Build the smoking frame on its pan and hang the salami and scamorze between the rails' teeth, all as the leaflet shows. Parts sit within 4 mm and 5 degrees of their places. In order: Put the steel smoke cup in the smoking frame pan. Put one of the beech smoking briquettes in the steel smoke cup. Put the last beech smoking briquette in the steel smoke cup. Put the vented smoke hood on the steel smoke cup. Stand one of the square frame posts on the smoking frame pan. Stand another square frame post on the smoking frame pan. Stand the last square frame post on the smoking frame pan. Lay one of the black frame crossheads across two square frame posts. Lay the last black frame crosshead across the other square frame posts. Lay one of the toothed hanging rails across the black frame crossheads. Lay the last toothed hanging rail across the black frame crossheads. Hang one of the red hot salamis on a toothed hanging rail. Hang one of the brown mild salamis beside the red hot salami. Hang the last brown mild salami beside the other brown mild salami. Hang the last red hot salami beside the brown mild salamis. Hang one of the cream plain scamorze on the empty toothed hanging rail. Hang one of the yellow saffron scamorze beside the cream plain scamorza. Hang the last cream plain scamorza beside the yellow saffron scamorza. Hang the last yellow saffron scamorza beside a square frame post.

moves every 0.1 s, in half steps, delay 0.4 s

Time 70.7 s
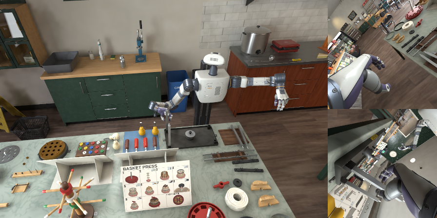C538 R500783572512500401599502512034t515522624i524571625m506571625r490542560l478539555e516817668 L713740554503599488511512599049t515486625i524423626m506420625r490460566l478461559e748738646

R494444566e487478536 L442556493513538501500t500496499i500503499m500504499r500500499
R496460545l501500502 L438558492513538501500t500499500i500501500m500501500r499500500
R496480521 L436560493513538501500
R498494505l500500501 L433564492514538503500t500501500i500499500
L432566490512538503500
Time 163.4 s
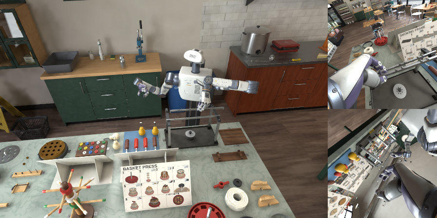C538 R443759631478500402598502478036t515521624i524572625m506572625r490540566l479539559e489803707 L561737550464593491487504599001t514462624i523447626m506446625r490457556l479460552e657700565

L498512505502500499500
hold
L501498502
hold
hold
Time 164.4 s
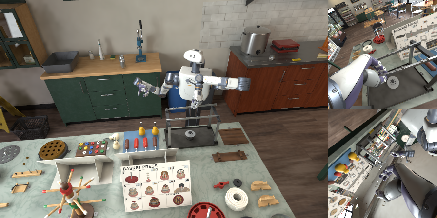C538 R443759631478500402598502478036t515521624i524572625m506572625r490540566l479539559e489803707 L552742562468594490486506599001t514462624i523447626m506446625r490457556l479460552e641693563

L500512500
L501512502
L501512502
L500512500
L500510500
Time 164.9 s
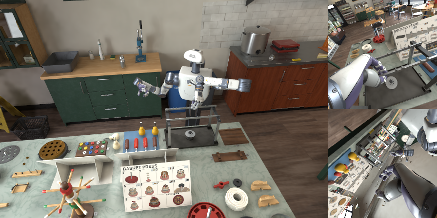C538 R443759631478500402598502478036t515521624i524572625m506572625r490540566l479539559e489803707 L552744562463592489484505599001t514462624i523447626m506446625r490457556l479460552e643695562

L500508500
L501508502
L500506500
L500504500
hold
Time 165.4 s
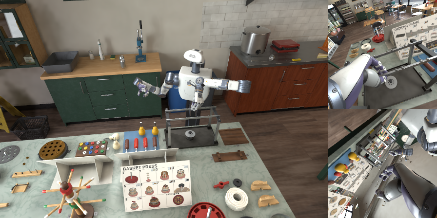C538 R443759631478500402598502478036t515521624i524572625m506572625r490540566l479539559e489803707 L552747562463592489484505599001t514462624i523447626m506446625r490457556l479460552e642697561

hold
R496492471502504490500t500494500i500507500m500506500 L500500500t501488496i499506498m500505498l500501501
R491484440504508479500t500493500m500507500 Lt500496499i500502499m500502499
R487478412504510470500 Lt500501500i500499500m500499500l500499500
R485476402504512463500e455492483 L500498500t500503500i500497500m500497500l500499499
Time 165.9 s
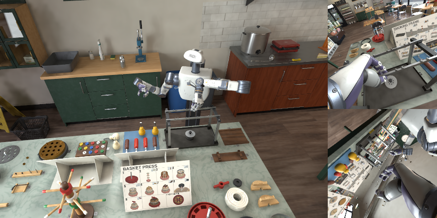C538 R443759632478500402598502478036t515521624i524572625m506572625r490540566l479539559e489803707 L552749562463592489484505599001t514462624i523447626m506446625r490457556l479460552e642697561

R483474396503514462500e447488484 L505486502t500505500i500495500m500495500
R483472396505516461500e443482484 L512472501t501512500i500486500m500488500r500502504l500500502
R485472397505514463500e438480479 L523456492501498497500t501508500i500489500
R489472396505514463500e433472477 L530448478499498494500r500502507l501501505
R493474389505512461500e426466476 L539444454499498487500r500501504
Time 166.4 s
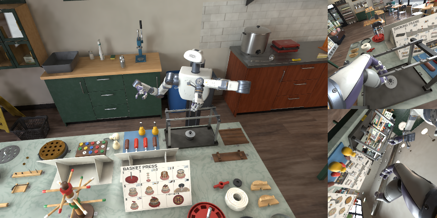C538 R440755614473509404594482471049t515515624i524579625m506579625r490540566l479539559e482802704 L552748562463592489484505599006t514465624i524444626m507444625r490457555l478460552e642697561

R497476388505512461500e421456474 L548446435499500483500l501501504
R500478384503510462500e416446469 L561456425496502482500r500500502l500500502
R506480384503510462500 L574468426494506481500r500500502
R517482384504506463500 L585486434492510482500r500500502l500500501
R526486386503502466500 L592498442490514482500r500500502
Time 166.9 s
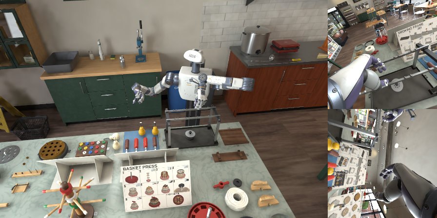C538 R437749589468523408580455460049t515515624i524579625m506579625r490540566l479539559e466796699 L559737557469594488483507598026t515474624i524433626m507432625r490460562l479461557e649695565

R538492387500498470500 L598508448490516482500e588546542
R549500393500494474500 L601516451488518483500e591552552
R561508405496488480500e458462424 L600522454488518483500
R573516418494484485500e488516413 L597530457488516483500
R584524428492480492500e517564410 L593536459489516485500
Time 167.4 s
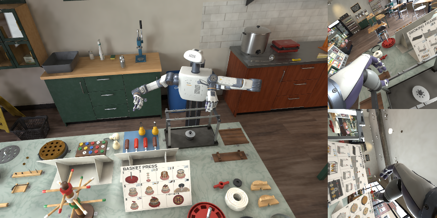C538 R441746561473536411561435455049t515515624i524579625m506579625r490540566l479539559e445780689 L579732540482597485493514599027t515474624i524433626m507432625r490460565l479461560e666701571

R593528439493476499500e532576414 L588542461490514487500
R599536448493472503500e547582418 L576542469491512489500
R598540455496468506500 L558534479492508492500
R585546460502464510500 L532520488
R570548465508464514500 L511508495497502499500
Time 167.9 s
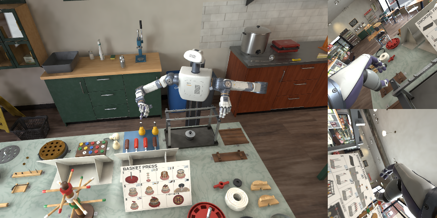C538 R458749540488536407557426464049t515515624i524579625m506579625r490540566l479539559e437775671 L603739529493597478509522597027t515474624i524433626m507432625r490460566l479461560e686714584

R548546470514466516500
R529544476518468516500
R512542484522470516500
R501540488527472517500
R490536491528476518500
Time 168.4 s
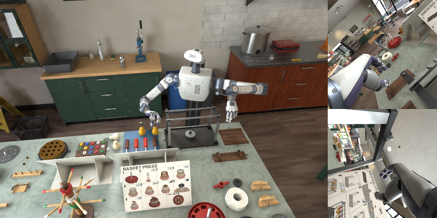C538 R480760529511537408570431481049t515515624i524579625m506579625r490540566l479539559e447791652 L613744525496597474515526595027t515474624i524433626m507432625r490460566l479461560e694723593

R482534493529478520500
R477532497530478519500
R473530499530480519500
R471528499530482519500
R469528498531482521500
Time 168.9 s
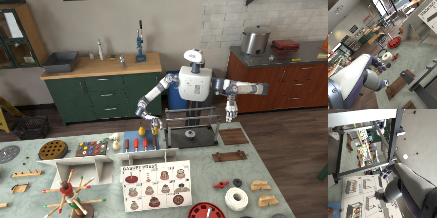C538 R482770526525557421583445487049t515515624i524579625m506579625r490540566l479539559e446786641 L613744525496597474515526595027t515474624i524433626m507432625r490460566l479461560e694723593

R467528499531482521500
R465530500531482521500
R465530500531482521500
R465530500531482521500
R465530500531482521500
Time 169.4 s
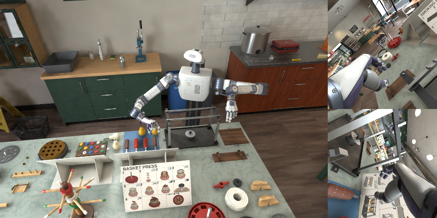C538 R475779527525578443592463490049t515515624i524579625m506579625r490540566l479539559e443776631 L613744525496597474515526595027t515474624i524433626m507432625r490460566l479461560e694723593

R467530499531484521500e512450447
R467530499531484521500
R465532500531484521500
R465534500531482521500
R466534502530484519500
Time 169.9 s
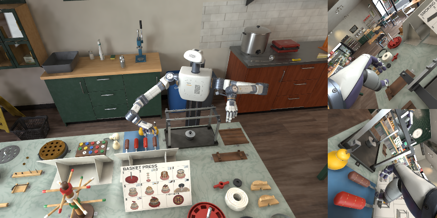C538 R466787528517594469598482497049t515515624i524579625m506579625r490540566l479539559e445766618 L613744525496597474515526595027t515474624i524433626m507432625r490460566l479461560e694723593

R475536502522488516500
R483540501516492511500
R492528501
hold
R500502500
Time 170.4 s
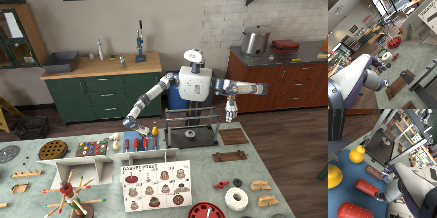C538 R457795529503600495600497508049t515515624i524579625m506579625r490540566l479539559e452755603 L613744525496597474515526595027t515474624i524433626m507432625r490460566l479461560e694723593

hold
hold
hold
hold
R498520501
R498538501
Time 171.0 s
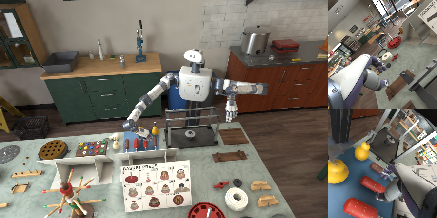C538 R456800530500600500599500511049t515515624i524579625m506579625r490540566l479539559e456754599 L613744525496597474515526595027t515474624i524433626m507432625r490460566l479461560e694723593

R498546501
R499538498
R499530498
R502524499
R500516500
hold
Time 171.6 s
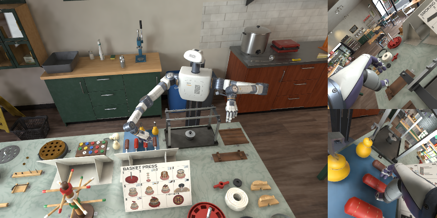C538 R455806530500600500599500511049t515515624i524579625m506579625r490540566l479539559e457756599 L613744525496597474515526595027t515474624i524433626m507432625r490460566l479461560e694723593

hold
hold
Rt500507500i500494500m500494500
Rt500513500i500488500m500488500
Rt500512500i500489500m500488500
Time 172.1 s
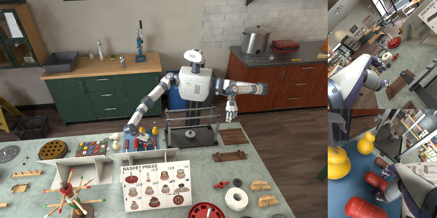C538 R455811529500600500599500511049t515515624i524579625m506579625r490540566l479539559e459757598 L613744525496597474515526595027t515474624i524433626m507432625r490460566l479461560e694723593

Rt500504500i500496500m500496500
Rt501505498i499499499m500499498r500500499l500500499
Rt501515495i499495498m499495497r500500497l501501498
Rt502524492i498490497m499490496l501500497
Rt502521494r500500497l501501497
Rt502522494i499487497m500488496r500500497
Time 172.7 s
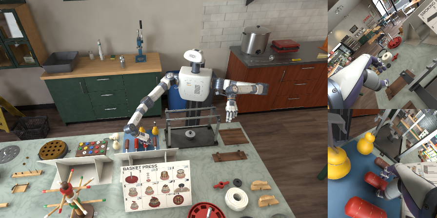C538 R455810529500600500599500511031t515523625i524570625m507570626r490540566l479539559e459757598 L613744525496597474515526595027t515474624i524433626m507432625r490460566l479461560e694723593

Ri499487497r500500497l500500498
Rr500500497l500500498
Rr500500497l500500498
hold
Rr500501498l500501498
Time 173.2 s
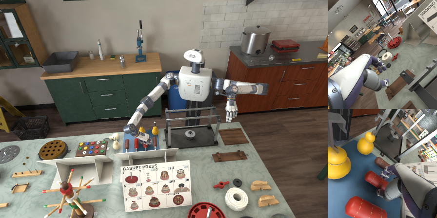C538 R455811529500600500599500511028t515526624i524570625m506569625r490540562l479540555e459757598 L613744525496597474515526595027t515474624i524433626m507432625r490460566l479461560e694723593

R500494500
R500470500
R500444496497498503500t502523493r500501499l500501499
R499434483491492508500
R498442470485486515500
R499460459480480520500r499501499
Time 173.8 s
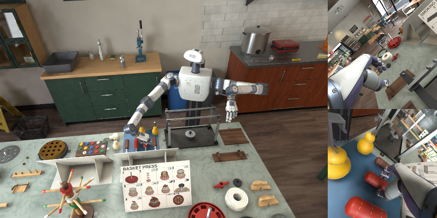C538 R455810529500600500599500511028t515526624i524569625m506569625r490541558l478541552e459757598 L613744525496597474515526595027t515474624i524433626m507432625r490460566l479461560e694723593

R500476454477476523500
R497486453476476524500
R495488454474476525500
R494486457475476522500
R495486459475476522500
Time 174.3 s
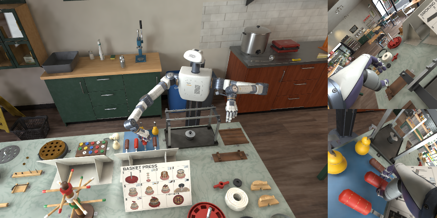C538 R455798524492599491598510518028t515526624i524569625m506569625r490542557l478542551e458751596 L613744525496597474515526595027t515474624i524433626m507432625r490460566l479461560e694723593

R496484460475476522500e493490505
R498484466475478522500
R497488479482484514500
hold
hold
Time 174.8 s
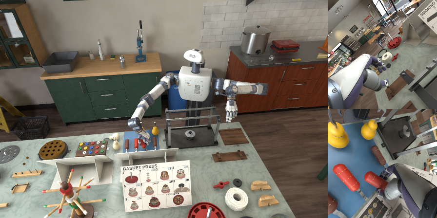C538 R453794512477592467588534533028t515526624i524569625m506569625r490542556l478542551e460748594 L613744525496597474515526595027t515474624i524433626m507432625r490460566l479461560e694723593

hold
R503490501490490507500
R502478505479480511500
R506464528473474512500
R512456556472474506500
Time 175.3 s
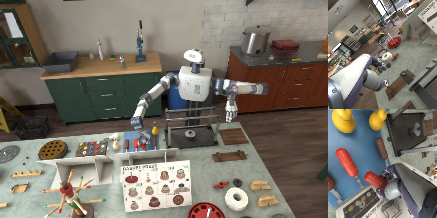C538 R452792507473584454580546537028t515526624i524569625m506569625r490542556l478542551e458748595 L613744525496597474515526595027t515474624i524433626m507432625r490460566l479461560e694723593

R519450583476476500500
R523450601482480493500
R525454611488484488500e436502609
R523458612493488484500e446492605
R521460613496490482500
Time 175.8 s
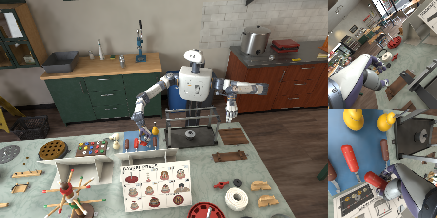C538 R454786511475574437571558540028t515526624i524569625m506569625r490542556l478542551e448751607 L613744525496597474515526595027t515474624i524433626m507432625r490460566l479461560e694723593

R521460613497490479500
R521460613497488477500
R521460613498486475500
R518458610499482472500
R515458605500478470500
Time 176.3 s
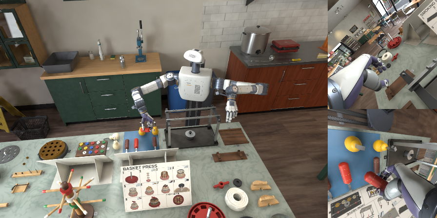C538 R460775536490568427571556543028t515526624i524569625m506569625r490542556l478542551e433752633 L613745525496597474515526595027t515474624i524433626m507432625r490460566l479461560e694723593

R511462589501474467500
R505468572501472467500
R500474550501472467500
R496478535501470467500
R494482520502470469500
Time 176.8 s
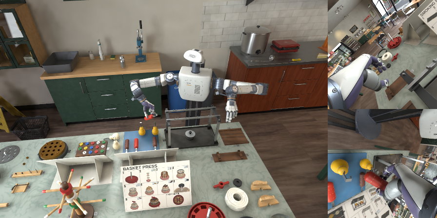C538 R465765563513566426575543551028t515526624i524569625m506569625r490542556l478542551e427745659 L613744525496597474515526595027t515474624i524433626m507432625r490460566l479461560e694723593

R493488510500468470500
R494490501501468471500
R496494495502468471500t501523493m499490497r500501499e503532446
R505498496502470471500
R517504499505474472500
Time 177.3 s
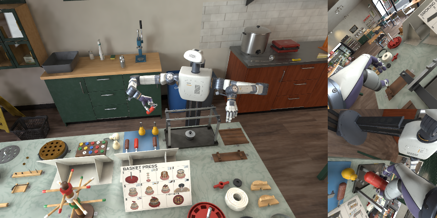C538 R467758576547558433569523569028t515526624i524569625m506569625r490542556l478542551e426742667 L613744525496597474515526595027t515474624i524433626m507432625r490460566l479461560e694723593

R549516507508480473500
R578526514508488474500
R599534522508502483500
R608538527509514492500e501512548
R612540532511522500500
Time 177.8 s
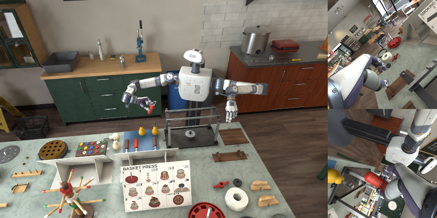C538 R469757577575544450553507585028t514526624i524569625m506569625r490543556l478542551e427749656 L613744525496597474515526595027t515474624i524433626m507432625r490460566l479461560e694723593

R614542531511526504500
R612542525507528506500
R614544520505528507500
R615544513502528505500
R615540504498524505500
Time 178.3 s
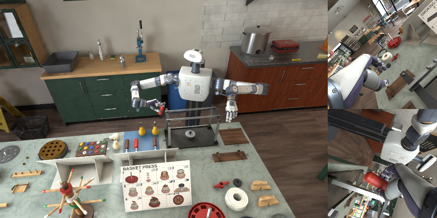C538 R492765582578538451555494583028t514526624i524569625m506569625r490543556l478542551e428753662 L613744525496597474515526595027t515474624i524433626m507432625r490460566l479461560e694723593

R613540490490518502500e512556458
R611536475481514502500
R602532453471506499500
R593526437465500500500
R585520421462502503500
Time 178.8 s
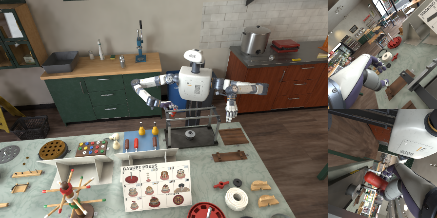C538 R519776585564544436573494569028t514526624i524569625m506569625r490543556l478542551e428754665 L613744525496597474515526595027t515474624i524433626m507432625r490460566l479461560e694723593

R577514416466510508500
R562504427478520514500
R546496445490530517500
R534486457497536514500
R532484460500540511500
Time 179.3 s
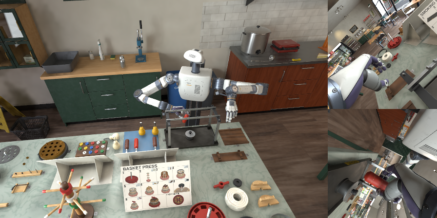C538 R543783573560528425576509564028t514526624i524569625m506569625r490543556l478542551e437774647 L613744525496597474515526595027t515474624i524433626m507432625r490460566l479461560e694723593

R543486448498540501500
R560492439492538492500
R574498435488532483500
R579502437485526480500
R576504440481520478500
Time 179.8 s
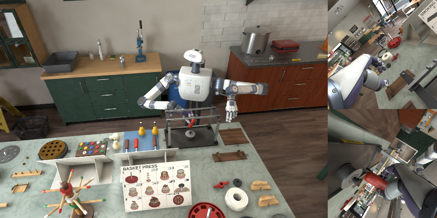C538 R554782559538527411586524544028t514526624i524569625m506569625r490543556l478542551e448782629 L613744525496597474515526595027t515474624i524433626m507432625r490460566l479461560e694723593

R575504443479516477500
R571504447481512478500
R562500453483510481500
R547486464486508484500
R533468477491508489500
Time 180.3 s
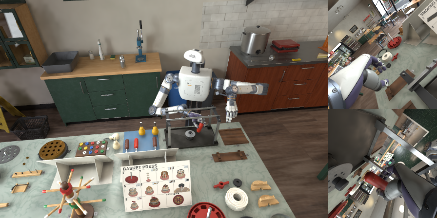C538 R570781544518516403597515520028t514526624i524569625m506570625r490543556l478542551e475801622 L613744525496597474515526595027t515474624i524433626m507432625r490460566l479461560e694723593

R518452490495504493500
R507446497497502497500e524494481
R501446502e512490477
R499452503e510490478
R499468503
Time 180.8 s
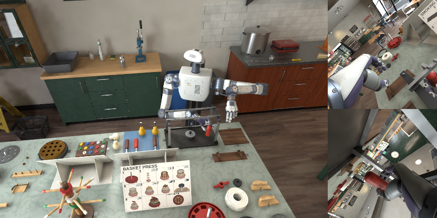C538 R584779534511502401599502511028t514526624i524569625m506569625r490543556l478542551e495809623 L613744525496597474515526595027t515474624i524433626m507432625r490460566l479461560e694723593

R500486500
hold
hold
hold
Rl501498502
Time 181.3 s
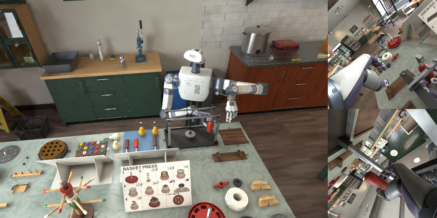C538 R584768534510500400600501510028t514526624i524569625m506569625r490543556l478542551e499808618 L613744525496597474515526595027t515474624i524433626m507432625r490460566l479461560e694723593

hold
hold
Rl502498502
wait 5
R499498512
R496498526502500499500
R495498533501500497500
R495498533501500497500
R497502523
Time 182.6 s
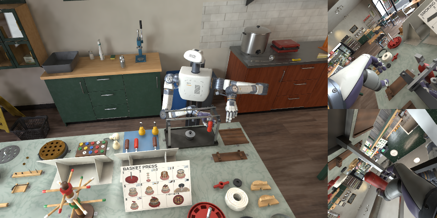C538 R584767534510500400600501510028t514526624i524569625m506569625r490543556l480538554e499807618 L613744525496597474515526595027t515474624i524433626m507432625r490460566l479461560e694723593

R499506513502500499500
R500510504
R500512500
R500514500
R500514500
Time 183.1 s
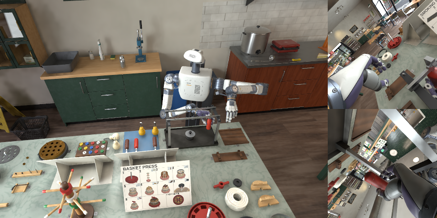C538 R583767540510501400600500510028t514526624i524569625m506569625r490543556l480538554e499810622 L613744525496597474515526595027t515474624i524433626m507432625r490460566l479461560e694723593

R500514500
R499512498
R499510498
hold
hold
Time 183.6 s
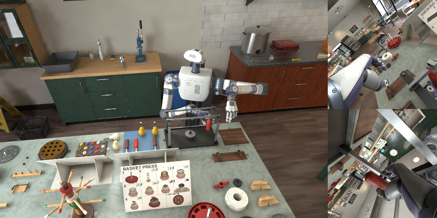C538 R583770541510501401600499510028t514526624i524569625m506569625r490543556l480538554e498811624 L613744525496597474515526595027t515474624i524433626m507432625r490460566l479461560e694723593

R500500500
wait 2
Rt501512498i499494499m500495499l500500501 L500478500t500511500i500488500m500488500
Rt501500500i500499500m500499500l500500501 L500454500t500512500
R500500500t500498500i500502500m500502500l501500500 L500434500t500509500
R501500502t500496500i500504500m500504500l501500500 L498428501
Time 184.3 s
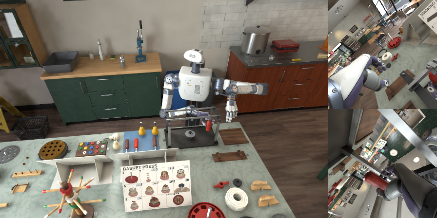C538 R583772540510501401600499510028t514526624i524569625m506569625r490543556l480538554e497811625 L613744525496597474515526595027t515474624i524433626m507432625r490460566l479461560e694723593

R500500511t500490500i500510500m500510500r500499502l500500501 L498436501
R497500523i500508500m500508500r500497503l500500503 L500450500
R488500542502498504500t501494500i500504500m500504500r500498506 L500472500
R477498556505498507500r500499504 L500488500
R457496556510494513500l500500501e449490507
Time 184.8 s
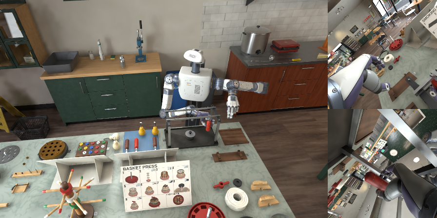C538 R583772541510501400600499510036t514522624i524573625m506573625r490543556l479538554e498811625 L613732525496597474515526595050t515485625i524421626m507420625r490460566l479461560e692720591

R438494543516490521500r500500502l500500501e422470482
R423492529521488528500
R417492525524486531500r500500502l501501501
R415494524524484531500r500500502
R411494526522482530500r500500502l500501501
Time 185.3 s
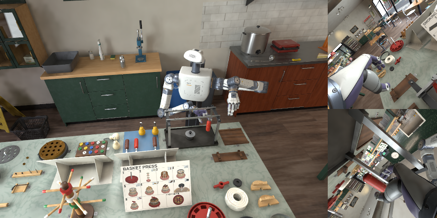C538 R578772552512506401599505513050t515514624i524579625m506579625r490540561l479538557e492812630 L613727525496597474515526595050t515486625i524421626m507420625r490460566l479461560e691717590

R411498526518476527500r500500502e385414502
R415502526513470520500l500500501e391420530
R431508522507464510500r500500501e405438553
R448514516499462498500e424454566
R464518512494464487500
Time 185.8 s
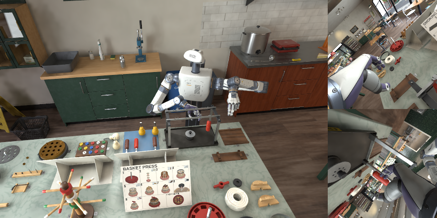C538 R558771559521528406593525528050t515514624i524579625m506579625r490540565l479539559e467796621 L613727525496597474515526595050t515486625i524421626m507420625r490460566l479461560e691717590

R472522515493466479500
R466522532501472478500
R453520553512478477500
R444512571526488484500
R438504577533498490500
